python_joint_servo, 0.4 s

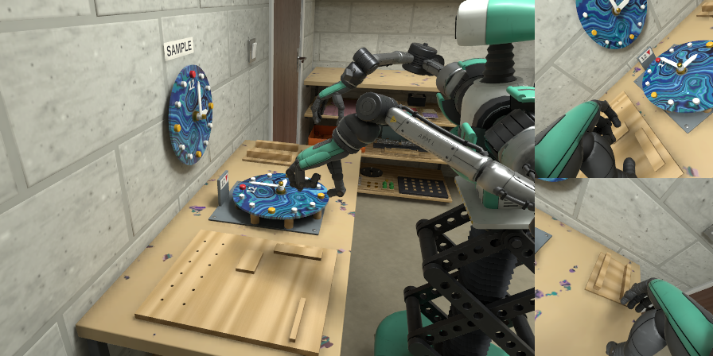R joints 123 66 -100 129 -111 85 -102, 469 -214 156, -1 0 -100, 96 -27 -1, 60, tips 15 9 124, 21 84 126, 4 85 125, -12 85 121, -28 87 109. L joints 139 96 -113 130 80 -72 29, 434 326 157, 1 0 -100, -99 13 -1, 32, tips 15 -15 109, 16 -79 109, 6 -43 74, -10 -40 66, -22 -39 60. Torso joints 217. Base. Camera 349 1050 528, 23 -88 -42, -97 -25 0
right.servo_j([2.147, 1.155, -1.751, 2.249, -1.934, 1.492, -1.777])
right.gripper.move(0.060)
right.move_thumb(0.015, 0.009, 0.124)
right.move_index(0.021, 0.084, 0.126)
right.move_middle(0.004, 0.085, 0.125)
right.move_ring(-0.012, 0.085, 0.121)
right.move_little(-0.028, 0.087, 0.109)
left.servo_j([2.425, 1.680, -1.972, 2.270, 1.402, -1.262, 0.501])
left.gripper.move(0.032)
left.move_thumb(0.015, -0.015, 0.109)
left.move_index(0.016, -0.079, 0.109)
left.move_middle(0.006, -0.043, 0.074)
left.move_ring(-0.010, -0.040, 0.066)
left.move_little(-0.022, -0.039, 0.060)
torso.move(0.217)
base.move(0.000, 0.000, 0.000)

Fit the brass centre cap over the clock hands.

right.servo_j([2.147, 1.154, -1.752, 2.250, -1.935, 1.493, -1.776])
right.move_ring(-0.013, 0.085, 0.122)
right.move_little(-0.027, 0.087, 0.109)
left.servo_j([2.424, 1.719, -1.955, 2.260, 1.433, -1.277, 0.410])
left.move_thumb(0.015, -0.015, 0.108)
left.move_middle(0.007, -0.043, 0.074)
left.move_little(-0.021, -0.039, 0.060)
